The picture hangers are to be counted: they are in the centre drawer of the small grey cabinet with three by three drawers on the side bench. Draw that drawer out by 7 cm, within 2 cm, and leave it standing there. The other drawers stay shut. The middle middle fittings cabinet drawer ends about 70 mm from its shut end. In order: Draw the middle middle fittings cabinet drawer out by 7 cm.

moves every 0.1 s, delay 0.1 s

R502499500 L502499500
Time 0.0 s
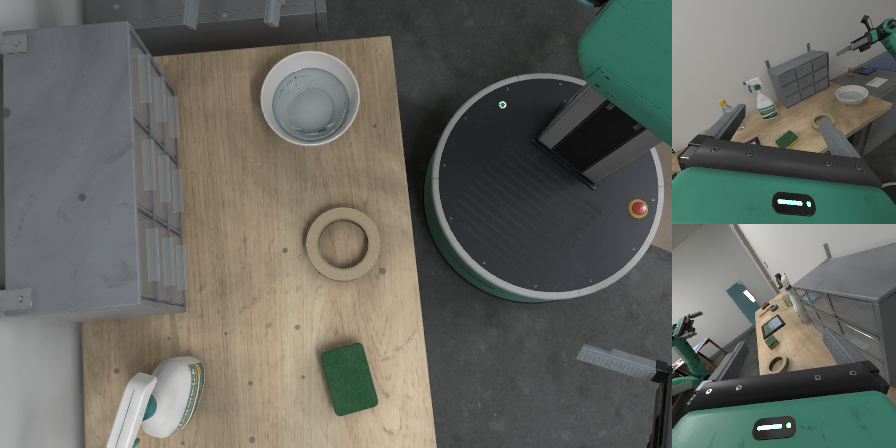C581 R466692344488513402409538516110e531753424 L559671234406519529534543583110e653743218

R501500498501502500500
R500502494503505500500
R500503489505508499500
R500505485507511499500
R499506483507514499500
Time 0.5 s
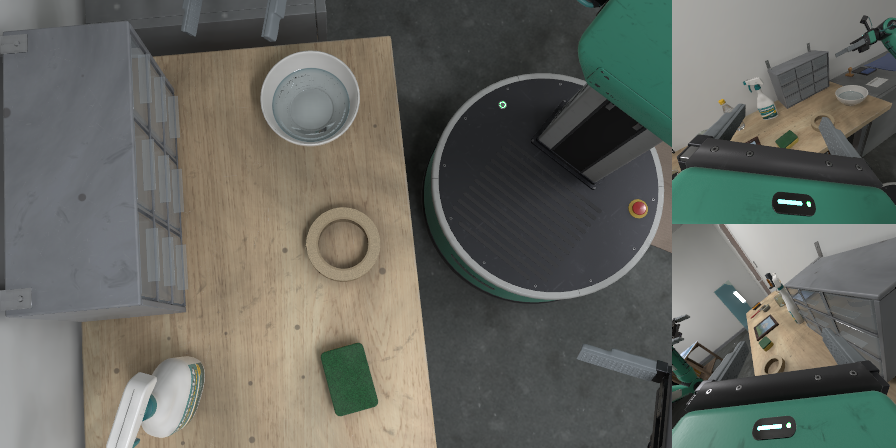C581 R465694340478520405412537529110e531751426 L560671234406519529534543583110e653743217

R498508482508515498500
R498508481509516498500
R499508480510516498500
R499508481510516498500
R499508481509517499500
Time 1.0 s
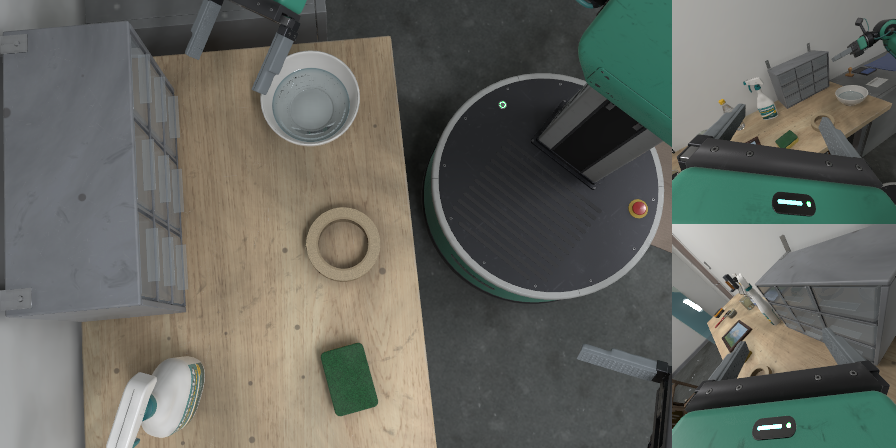C581 R463699329453537420426533559110e524743430 L560671234406519529534543583110e653743217

R499508482509517499500
R499507482510516498500
R499507482510516498500
R500507482509516498500
R500507484508515498500
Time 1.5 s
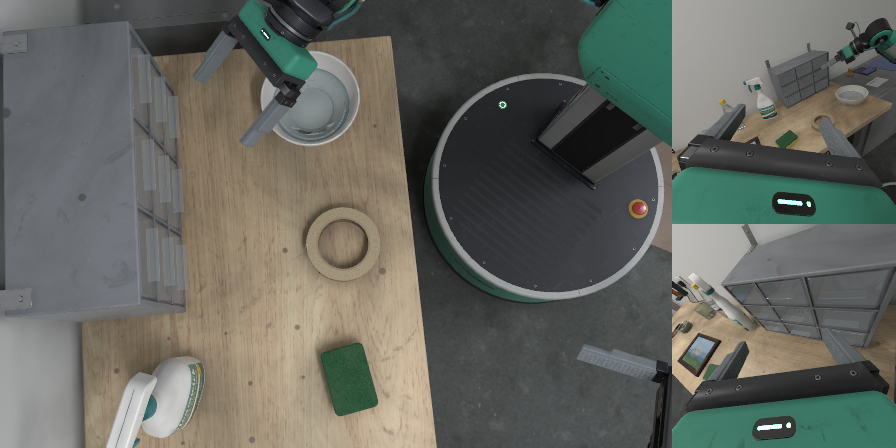C581 R462704320434549443446523581110e508732427 L560671234406519529534543583110e653743217

R500505487507513499500e461460482
R501505488507511499500e465461480
R501505489507511498500e471479469
R501505489507512498500e478504455
R501506486507512498500e481511449
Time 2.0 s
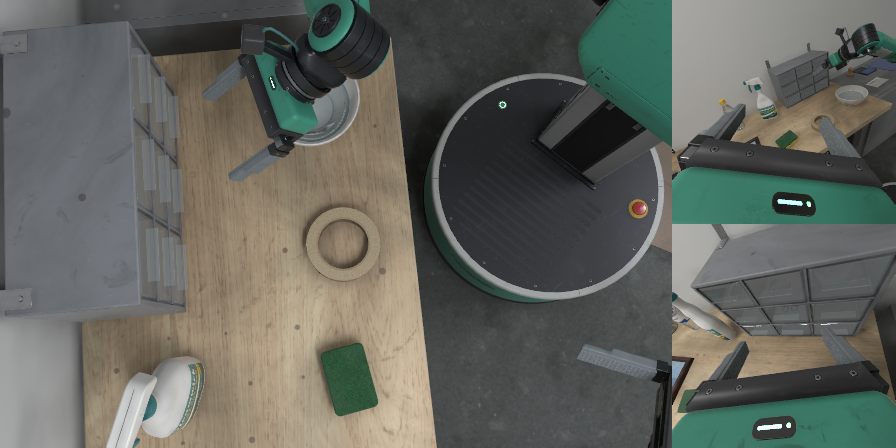C581 R462707312424558470471511595110e486716410 L560671234406519529534543583110e653743217

R502506485507512498500e483506451
R502504486507511499500e484497457
R503502488506508499500e483478471 L502499501
R502501493504506499500e484466486
R501500499502504500500e490476497
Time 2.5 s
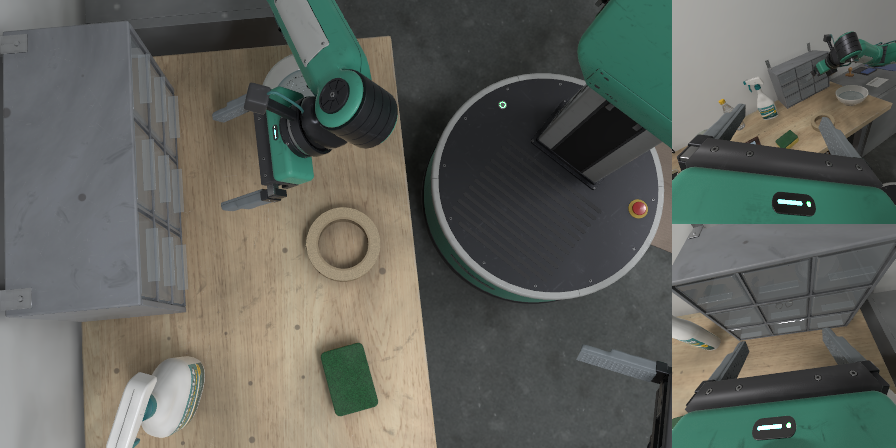C581 R462710305422561491489500599110e477709392 L560671233406519529534543583110e653743217

hold
hold
hold
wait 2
R502498501
Re499497499
